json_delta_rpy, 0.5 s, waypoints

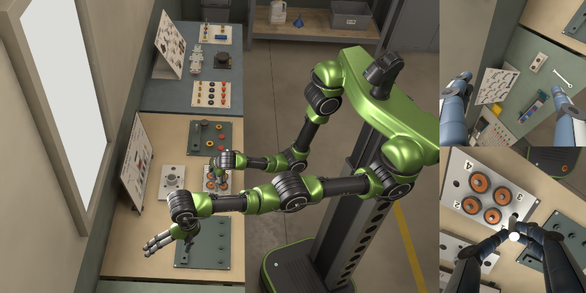R 488 -318 980, 0 0 -100, -21 98 0, 9, tips 0 -14 145, 12 12 146, -12 12 146. L 846 160 1351, 49 -4 -87, -87 -1 -49, 126, tips 0 75 145, 12 -74 147, -12 -74 147. Base. Camera 972 828 2561, -27 -63 -73, -93 35 4

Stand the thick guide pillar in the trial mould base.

{"right": {"position": {"x": 1.0, "y": 5.3, "z": -20.3}, "rotation": {"roll": 0.4, "pitch": -0.1, "yaw": 0.6}, "grip": 0.00, "thumb": {"thumb_x": 0.0, "thumb_y": 15.7, "thumb_z": -6.8}, "index": {"index_x": 0.0, "index_y": -12.6, "index_z": -5.7}, "middle": {"middle_x": 0.0, "middle_y": -12.7, "middle_z": -5.9}}, "left": {"position": {"x": 0.1, "y": -0.2, "z": 0.1}, "rotation": {"roll": 0.0, "pitch": 0.6, "yaw": 0.0}}, "base": {"forward": -0.1, "left": -0.1, "turn_left": 0.0}}
